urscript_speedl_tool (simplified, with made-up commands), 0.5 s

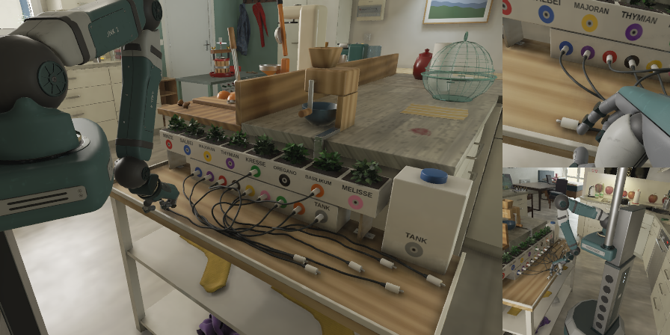R -275 478 830, -38 87 32, 77 10 63, 14, tips 17 27 106, 21 67 125, 7 44 74. Base. Camera 504, 0 39 92, 100 1 0

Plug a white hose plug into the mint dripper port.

speedl(in_tool([-0.002, 0.035, 0.019, -0.02, 0.00, 0.04]), a=5)
rq_move(220)
set_thumb([0.000, 0.000, 0.000])
set_index([0.000, 0.000, 0.000])
set_middle([0.000, 0.000, 0.000])
set_base([0.000, 0.000, 0.000])
